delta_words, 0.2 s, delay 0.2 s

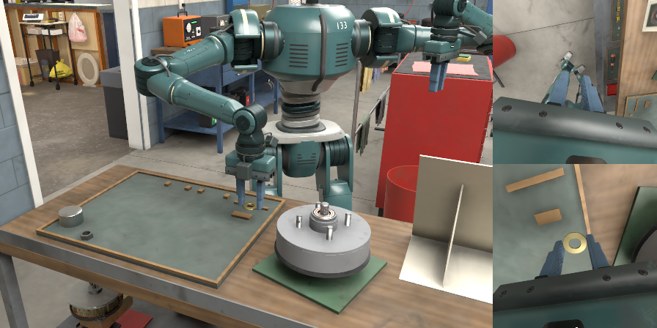R 10 505 963, 1 100 -1, 90 -1 -43, 38. L 508 274 1189, 0 100 0, -73 0 -68, 22. Base. Camera 1444, 0 39 92, 100 0 0

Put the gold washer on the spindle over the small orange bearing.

R right 39 up 36 near 41 ccw 1 close 38 L right 0 B500500500
